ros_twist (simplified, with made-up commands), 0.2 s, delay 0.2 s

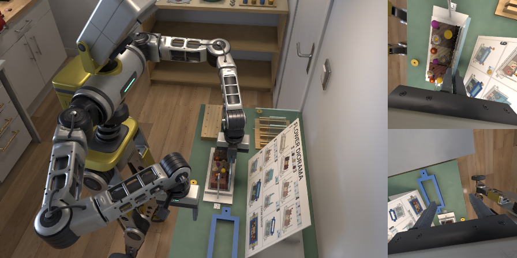R 378 -299 234, 0 -1 -100, -99 -14 0, 78. L 463 28 128, -1 4 -100, 99 14 0, 5. Base. Camera 581 -751 1065, -23 67 -71, 96 30 -2

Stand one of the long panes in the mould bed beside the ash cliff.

right_twist: {linear: {x: 0.000, y: 0.000, z: 0.000}, angular: {x: 0.00, y: 0.00, z: 0.00}}
right_gripper: {position: 0.078}
left_twist: {linear: {x: 0.003, y: 0.004, z: 0.000}, angular: {x: -0.01, y: 0.00, z: 0.00}}
left_gripper: {position: 0.000}
cmd_vel: {linear: {x: 0.000, y: 0.000}, angular: {z: 0.00}}
